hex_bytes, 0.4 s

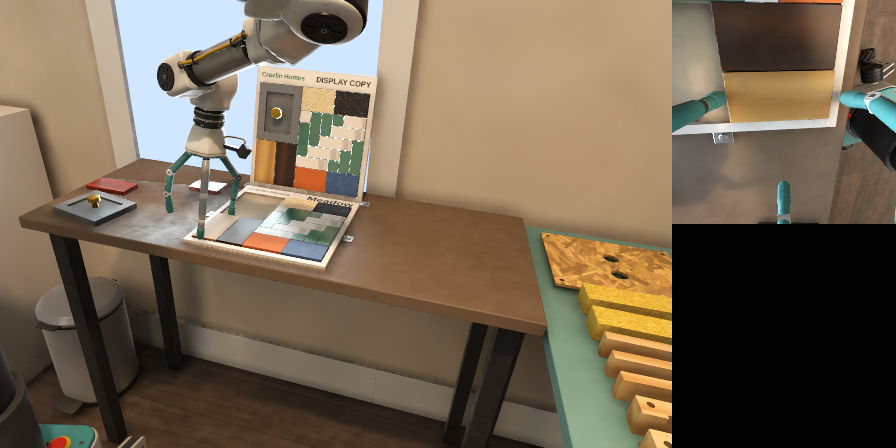R -267 445 847, -15 99 -6, -71 -15 -69, 135, tips 0 -74 199, 64 37 200, -63 37 200. Base. Camera 477, 2 47 88, 100 -5 0

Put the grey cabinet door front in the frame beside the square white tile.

7B68316EE81380180D4488008577FF7C17E07FF8387E7802800800800
